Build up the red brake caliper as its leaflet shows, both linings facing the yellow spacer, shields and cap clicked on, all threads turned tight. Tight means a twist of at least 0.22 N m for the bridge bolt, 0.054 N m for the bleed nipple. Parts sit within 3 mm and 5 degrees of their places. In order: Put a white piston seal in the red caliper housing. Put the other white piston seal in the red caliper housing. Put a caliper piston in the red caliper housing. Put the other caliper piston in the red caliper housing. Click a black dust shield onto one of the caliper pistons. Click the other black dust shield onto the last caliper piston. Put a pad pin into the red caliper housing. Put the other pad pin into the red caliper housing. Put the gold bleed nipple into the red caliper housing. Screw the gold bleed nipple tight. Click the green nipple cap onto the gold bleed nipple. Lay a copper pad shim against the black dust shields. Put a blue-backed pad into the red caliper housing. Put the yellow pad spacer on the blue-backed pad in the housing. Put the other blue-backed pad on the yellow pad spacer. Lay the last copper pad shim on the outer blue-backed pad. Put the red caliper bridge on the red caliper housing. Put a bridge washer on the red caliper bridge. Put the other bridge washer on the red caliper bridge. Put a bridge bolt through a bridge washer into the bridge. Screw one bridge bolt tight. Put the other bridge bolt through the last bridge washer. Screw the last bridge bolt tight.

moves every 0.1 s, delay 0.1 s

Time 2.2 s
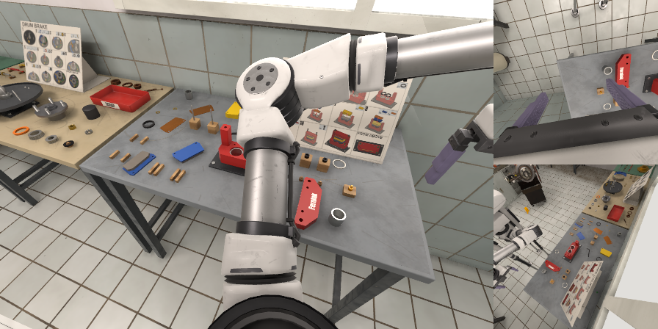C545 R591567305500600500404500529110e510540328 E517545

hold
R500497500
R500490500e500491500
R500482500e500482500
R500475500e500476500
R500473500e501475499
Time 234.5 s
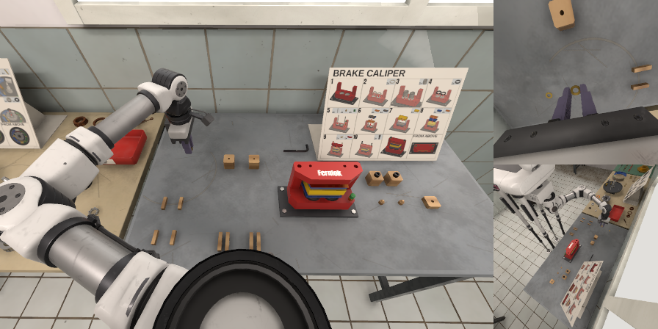C552 R457629368499600501499501400018e418575286 E497552

R558473478e506490512
R559474477
R560477477
R560479477
R561482477
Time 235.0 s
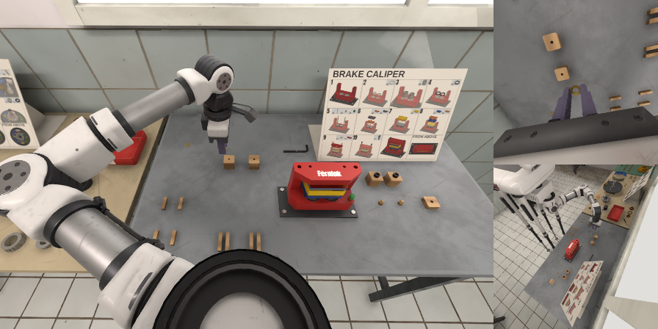C552 R486617356499600500499500400018e421569293 E497552

R561484476
R562486476
R562488476
R562490476
R559493477
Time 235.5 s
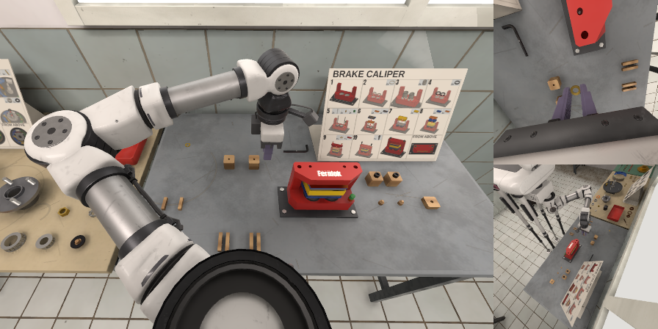C552 R517609344499600500499500400018e433561308 E497552

R547499481
R533506486
R517506493
R506503498
hold
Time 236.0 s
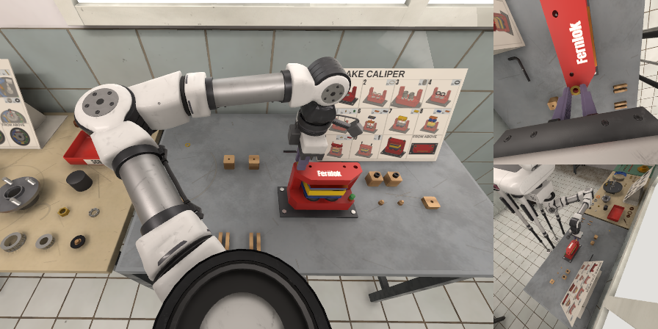C552 R535610337499600500499500400018e447558320 E497552

hold
R499503500
R499506500500499499500
R499506500
R500504500
R500502500
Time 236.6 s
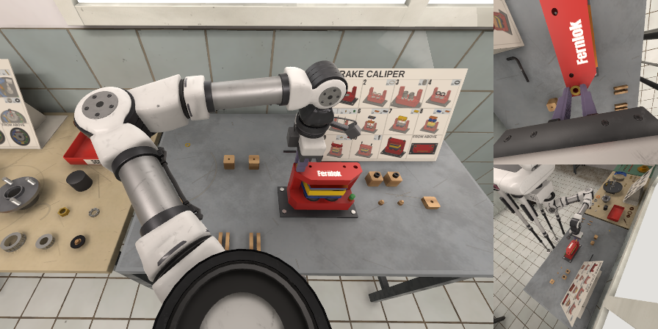C552 R535612337501600500500500400018e447559320 E497552

R500502500500500500512
hold
hold
hold
R500500500
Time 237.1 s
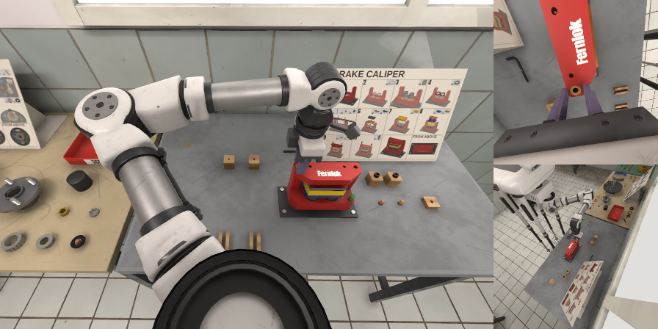C552 R535612337501600500500500400030e447559320 E497552

R500492500
R499484501500500500504
R492481506
R481486512
R464499521
